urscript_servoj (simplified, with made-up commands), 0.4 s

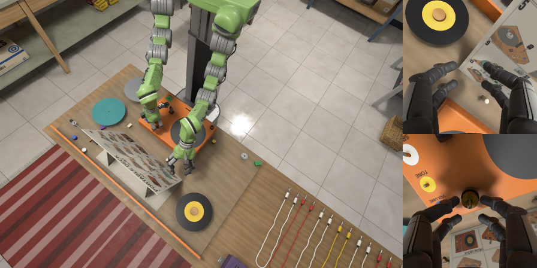R joints -36 44 49 17 124 143 90, 552 146 108, -1 0 -100, 35 94 0, 33, tips 18 -24 146, 18 25 147, -18 23 146, -18 -23 146. L joints 20 22 48 60 136 124 -114, 661 411 133, 47 17 -87, 60 -78 17, 42, tips 18 29 146, 18 -29 146, -18 -30 147, -18 30 147. Torso joints 640. Base. Camera 876 588 1114, -39 -20 -90, -61 78 10
right: servoj([-0.6287, 0.7658, 0.8549, 0.3048, 2.1596, 2.4983, 1.5765])
right: rq_move(189)
right: set_thumb([0.018, -0.024, 0.146])
right: set_index([0.018, 0.025, 0.147])
right: set_middle([-0.018, 0.023, 0.146])
right: set_ring([-0.018, -0.023, 0.146])
left: servoj([0.3504, 0.3852, 0.8316, 1.0512, 2.3815, 2.1686, -1.9828])
left: rq_move(169)
left: set_thumb([0.018, 0.029, 0.146])
left: set_index([0.018, -0.029, 0.146])
left: set_middle([-0.018, -0.030, 0.147])
left: set_ring([-0.018, 0.030, 0.147])
set_torso([0.640])
set_base([0.000, 0.000, 0.0000])

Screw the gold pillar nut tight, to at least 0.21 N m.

right: servoj([-0.6550, 0.8316, 0.8194, 0.2392, 2.2039, 2.4325, 0.7091])
right: rq_move(190)
right: set_index([0.018, 0.024, 0.146])
right: set_middle([-0.018, 0.024, 0.146])
right: set_ring([-0.018, -0.023, 0.147])
left: servoj([0.3502, 0.3880, 0.8359, 1.0483, 2.3773, 2.1755, -1.9869])
left: set_ring([-0.018, 0.030, 0.146])
set_torso([0.637])
set_base([0.000, 0.000, 0.0002])
